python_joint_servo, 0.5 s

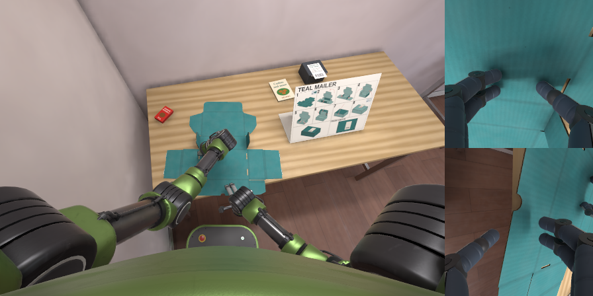R joints -43 -21 97 1 -78 21, 316 -42 799, 56 22 -80, 74 29 61, 50, tips 0 -34 146, 12 33 147, -12 33 146. L joints -30 17 57 -36 -89 -49, 511 54 801, 17 -2 -99, -3 100 -3, 44, tips 0 31 145, 12 -30 146, -12 -31 147. Torso joints 763. Base. Head 0 64. Camera 88 -1 1747, 44 0 -90, 0 -100 0
right.servo_j([-0.744, -0.366, 1.685, 0.016, -1.367, 0.366])
right.gripper.move(0.050)
right.move_thumb(0.000, -0.034, 0.146)
right.move_index(0.012, 0.033, 0.147)
right.move_middle(-0.012, 0.033, 0.146)
left.servo_j([-0.527, 0.290, 0.989, -0.635, -1.560, -0.850])
left.gripper.move(0.044)
left.move_thumb(0.000, 0.031, 0.145)
left.move_index(0.012, -0.030, 0.146)
left.move_middle(-0.012, -0.031, 0.147)
torso.move(0.763)
base.move(0.000, 0.000, 0.000)
head.move(-0.001, 1.117)

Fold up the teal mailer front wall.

right.servo_j([-0.658, -0.323, 1.674, 0.013, -1.401, 0.280])
right.move_thumb(0.000, -0.035, 0.145)
left.servo_j([-0.517, 0.291, 0.947, -0.618, -1.507, -0.839])
left.gripper.move(0.053)
left.move_thumb(0.000, 0.037, 0.147)
left.move_index(0.012, -0.035, 0.148)
torso.move(0.761)
